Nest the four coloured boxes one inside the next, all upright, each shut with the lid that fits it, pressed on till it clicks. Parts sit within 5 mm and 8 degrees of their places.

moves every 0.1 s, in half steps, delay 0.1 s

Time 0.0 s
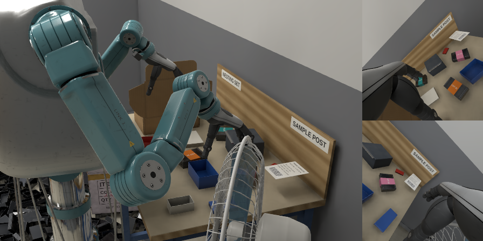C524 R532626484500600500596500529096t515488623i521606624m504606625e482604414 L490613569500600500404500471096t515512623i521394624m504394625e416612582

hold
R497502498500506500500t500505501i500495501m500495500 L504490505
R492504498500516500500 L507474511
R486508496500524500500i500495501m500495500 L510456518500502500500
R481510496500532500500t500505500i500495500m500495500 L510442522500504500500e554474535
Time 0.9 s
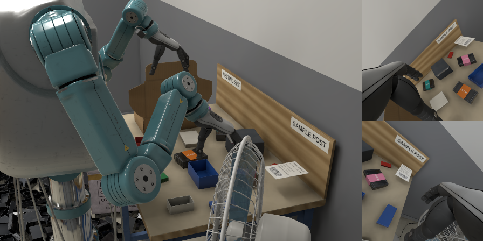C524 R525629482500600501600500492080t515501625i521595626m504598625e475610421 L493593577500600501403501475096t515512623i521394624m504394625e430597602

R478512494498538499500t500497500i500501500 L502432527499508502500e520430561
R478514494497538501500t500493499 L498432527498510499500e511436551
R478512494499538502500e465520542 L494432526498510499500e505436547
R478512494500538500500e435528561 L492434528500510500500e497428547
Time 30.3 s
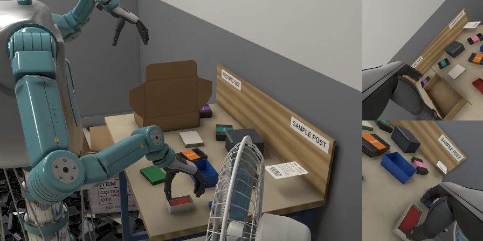C524 R506663493500600501596500528078t515500625i521593626m504593626e440610427 L455585626500600500402500481096t515512623i521394624m504394625e388579662

R585484502500506500500
R588500501500506500500
R583518501498506499500
R574532500499506497500
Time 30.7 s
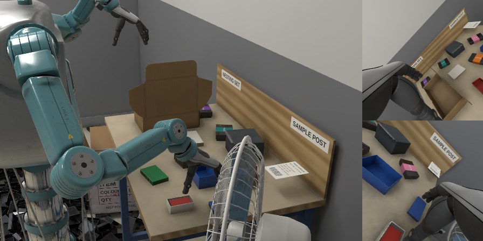C524 R524660493499600501597501524096t515491624i521602626m504603626e450612436 L455585627500600500402500481096t515512623i521394624m504394625e388579662

R551540500
R528540500501502498500
R510524499
R503508499
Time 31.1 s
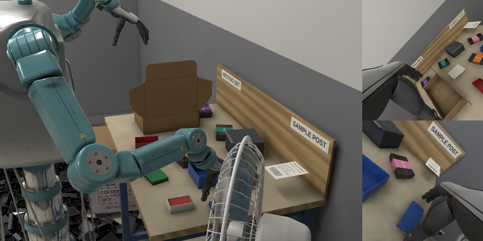C524 R533668493500600501598500522096t515491624i521602626m504603626e453614441 L455585627500600500402500481096t515512623i521394624m504394625e388579662

hold
hold
R497516501497500501500t500507501i500497500m500495500
R497530501t500513501i500492500m500489500
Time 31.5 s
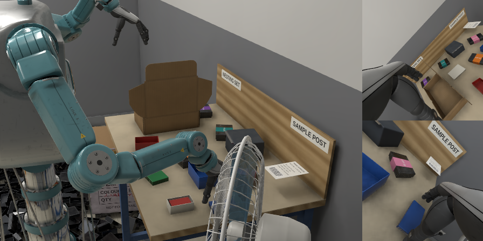C524 R533670493500600500598500522094t515492624i521600626m504602625e453614442 L455585626500600500402500481096t515512623i521394624m504394625e388579662

R499528502t500513500i500492499m500489500
R500516500t500510500i500495499m500488500
Ri500493499m500488500
Ri500498500m500499499
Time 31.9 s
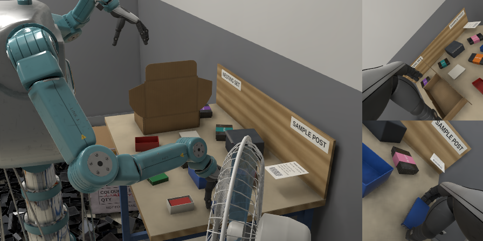C524 R533673493500600500598500522074t515502624i521592626m504591626e452615443 L455585627500600500402500481096t515512623i521394624m504394625e388579662

Rt500517500i500493501m501497500
R500502500t501529498i500488501m501495499
Rt501530498i499484501m500491500
Rt502529497i499481500m500488499
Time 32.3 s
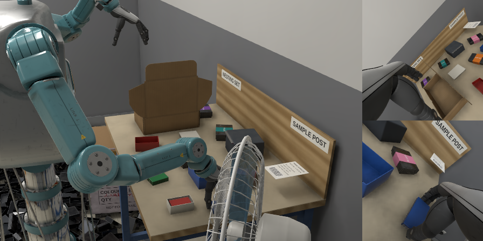C524 R533673493500600499598500522071t515505625i521592626m504592625e452615443 L455585627500600500402500481096t515512623i521394624m504394625e388579662

R500498500
R500492500
R497476498
R489458498
R471444499500498500500
